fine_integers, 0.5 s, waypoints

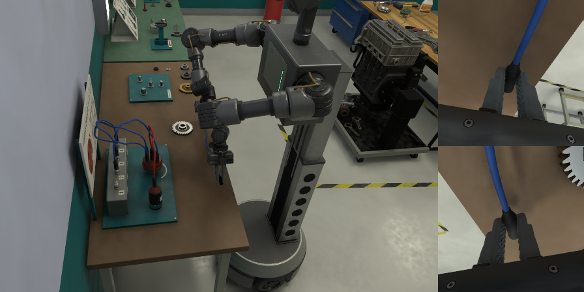R 331 -369 42, 0 -38 -93, 100 -2 1, 16. L 341 109 48, 1 38 -92, -100 0 -1, 16. Base. Camera 693 1225 1251, -21 -72 -66, -97 21 8
33147,-36934,4163,20322,19764,-3847,1608,34134,10913,4832,-20092,19950,3870,1606,0,0,0

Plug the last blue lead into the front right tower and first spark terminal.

39429,-26935,12724,24139,19826,2105,6,44383,17749,14422,-25044,17228,-1792,0,2,1,0
